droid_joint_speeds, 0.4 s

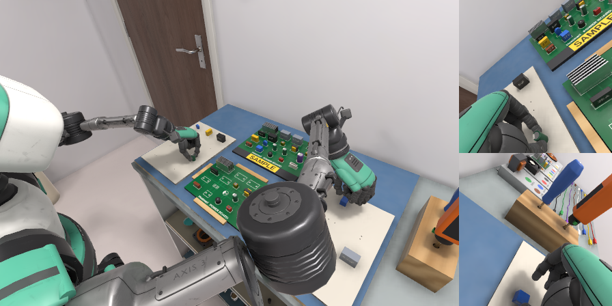R joints 122 33 -118 62 77 -96 116, 667 -353 60, 0 0 -100, -1 -100 0, 21, tips 15 21 124, 15 71 125, 7 44 74, -10 40 66, -21 39 59. L joints 82 50 -66 125 45 -88 67, 527 121 42, 0 0 -100, -100 0 0, 1, tips 15 -35 124, 16 -59 125, 7 -44 65, -10 -41 57, -21 -41 52. Torso joints 126. Base. Camera 216 -425 551, 51 57 -64, 69 -72 -10

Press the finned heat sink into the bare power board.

[0.00, 0.00, 0.00, 0.00, 0.00, 0.00, 0.00, 0.78, 0.000, 0.000, 0.000, 0.000, 0.000, 0.000, 0.000, 0.000, 0.000, 0.000, 0.000, 0.000, 0.000, 0.000, 0.000, 0.00, 0.00, 0.00, 0.01, 0.00, -0.01, 0.01, 0.95, -0.004, 0.035, 0.009, -0.004, -0.031, 0.009, 0.000, 0.000, 0.003, 0.000, 0.000, 0.003, -0.001, 0.000, 0.003, 0.000, 0.000, 0.000, 0.000]
